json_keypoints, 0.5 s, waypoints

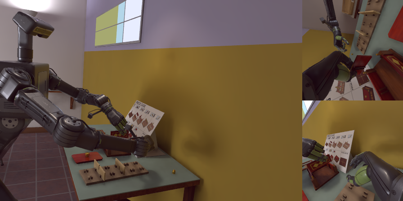R 584 -96 124, -24 77 -60, 79 51 34, 30, tips 15 25 124, 24 70 126, 6 70 126, -10 40 66, -22 39 60. L 517 74 139, 63 13 -77, -20 98 0, 2, tips 15 -38 124, 22 -55 126, 5 -55 125, -10 -41 66, -22 -39 60. Base. Camera 389 -1193 535, 21 97 -15, 98 -20 10
{"right": {"points": [612.5, -188.4, 195.3, 564.3, -108.9, 115.4, 604.0, -83.7, 132.2], "thumb": [15.3, 24.6, 124.5], "index": [23.6, 69.7, 125.9], "middle": [6.3, 69.5, 125.6], "ring": [-9.8, 40.3, 66.3], "little": [-21.6, 39.2, 59.7]}, "left": {"points": [441.8, 58.8, 231.4, 515.2, 84.8, 139.4, 519.6, 63.7, 139.4], "thumb": [14.7, -38.3, 124.0], "index": [21.8, -54.6, 125.9], "middle": [4.7, -55.2, 125.0], "ring": [-9.6, -40.6, 65.6], "little": [-21.6, -38.8, 59.6]}, "base": [0.0, 0.0, 0.000]}

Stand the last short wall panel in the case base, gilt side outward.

{"right": {"points": [612.4, -188.5, 195.3, 564.0, -109.0, 115.5, 603.9, -83.7, 132.4], "thumb": [15.4, 24.4, 124.5], "index": [24.0, 69.5, 125.7], "middle": [6.2, 69.9, 125.4], "ring": [-9.9, 40.1, 65.7], "little": [-21.4, 39.3, 59.7]}, "left": {"points": [443.5, 59.8, 217.8, 516.9, 86.6, 126.2, 521.3, 66.6, 126.1], "thumb": [13.6, -49.0, 120.1], "index": [20.8, -49.1, 123.7], "middle": [4.8, -50.6, 122.8], "ring": [-9.7, -40.6, 65.7], "little": [-21.5, -38.7, 59.6]}, "base": [0.0, 0.1, 0.000]}
